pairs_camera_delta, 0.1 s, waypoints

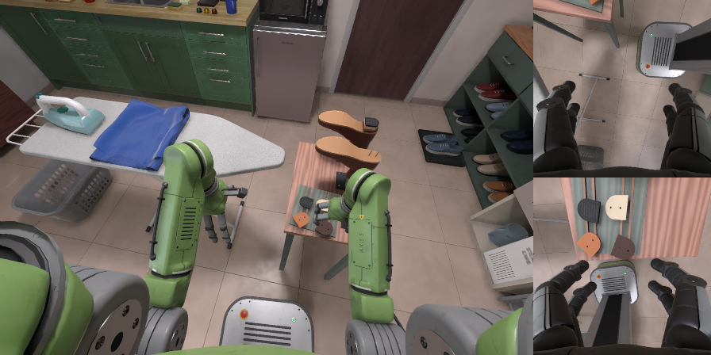R 217 141 710, -3 46 89, 97 22 -8, 87, tips 18 -55 147, 18 48 147, -18 48 147, -18 -49 147. L -119 106 638, 13 54 83, -7 84 -54, 126, tips 18 74 147, 18 -74 147, -18 -74 147, -18 74 147. Base. Camera 813, 0 -56 -83

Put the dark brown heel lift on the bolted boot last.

R: position x=+2 y=-6 z=+36 rotation rx=+9.1 ry=+8.3 rz=+5.0 grip=-13 thumb thumb_x=+0 thumb_y=+10 thumb_z=+0 index index_x=+0 index_y=-4 index_z=+0 middle middle_x=+0 middle_y=-4 middle_z=+0 ring ring_x=+0 ring_y=+5 ring_z=+0 | L: position x=+0 y=+1 z=-1 | base forward=+0 left=+1 turn_left=+0.0
